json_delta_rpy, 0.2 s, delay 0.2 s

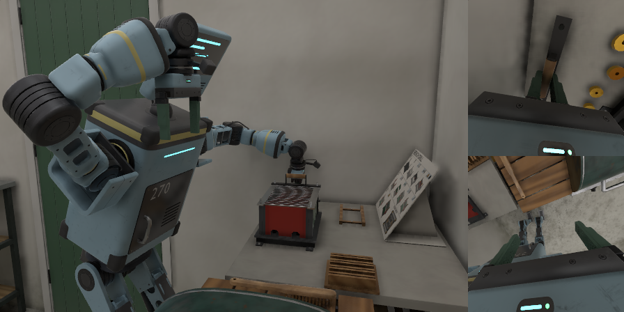R 325 -266 442, 0 0 -100, 0 -100 0, 110. L 343 679 57, -3 20 -98, 12 -97 -21, 17. Base. Camera 772 -968 532, -41 90 -18, 91 41 -2

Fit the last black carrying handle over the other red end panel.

{"left": {"position": {"x": 2.4, "y": -17.0, "z": 42.1}, "grip": 0.00}}
